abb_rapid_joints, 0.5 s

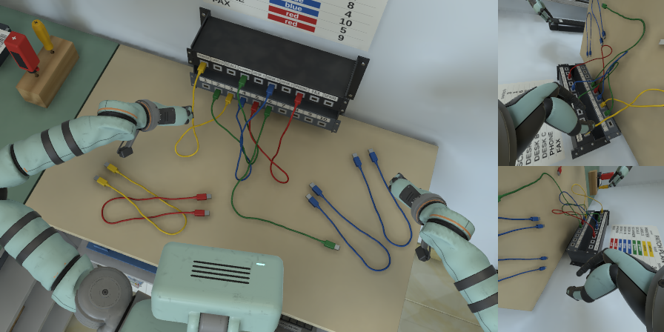R joints 116 101 -86 122 106 -49 -17, 532 -268 246, 63 -24 -74, 35 94 0, 14, tips 13 21 105, 13 58 106, 5 37 62. L joints 94 98 -60 121 106 -55 -16, 534 267 242, 63 22 -74, -33 94 0, 14, tips 13 -21 105, 13 -58 105, 5 -36 62. Torso joints 177. Base. Camera 20 -52 1219, 41 11 -91, 33 -94 3
T_ROB_R: MoveAbsJ [116.3,101.0,-86.2,121.7,105.7,-49.4,-17.5], vmax, fine, tool0;
T_ROB_R: g_MoveTo 14.0;
T_ROB_R: Set_thumb [13.2,20.7,104.6];
T_ROB_R: Set_index [13.2,57.9,105.6];
T_ROB_R: Set_middle [5.1,36.7,62.4];
T_ROB_L: MoveAbsJ [93.8,98.2,-60.2,121.0,106.3,-55.0,-15.7], vmax, fine, tool0;
T_ROB_L: g_MoveTo 13.6;
T_ROB_L: Set_thumb [12.8,-21.1,104.7];
T_ROB_L: Set_index [12.8,-58.2,105.2];
T_ROB_L: Set_middle [5.1,-36.4,62.4];
Set_torso [177.0];
Set_base [0.0,0.0,0.0];

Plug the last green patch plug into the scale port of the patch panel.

T_ROB_R: MoveAbsJ [116.2,101.1,-86.2,121.6,105.7,-49.3,-17.6], vmax, fine, tool0;
T_ROB_R: g_MoveTo 13.7;
T_ROB_R: Set_thumb [13.9,20.0,104.5];
T_ROB_R: Set_index [13.1,57.7,105.6];
T_ROB_R: Set_middle [5.1,36.9,62.0];
T_ROB_L: MoveAbsJ [93.4,98.4,-60.0,121.4,107.0,-54.1,-17.2], vmax, fine, tool0;
T_ROB_L: g_MoveTo 13.7;
T_ROB_L: Set_thumb [12.2,-20.8,104.7];
T_ROB_L: Set_index [12.5,-58.2,105.3];
T_ROB_L: Set_middle [5.1,-36.6,62.9];
Set_base [0.0,-0.4,0.0];
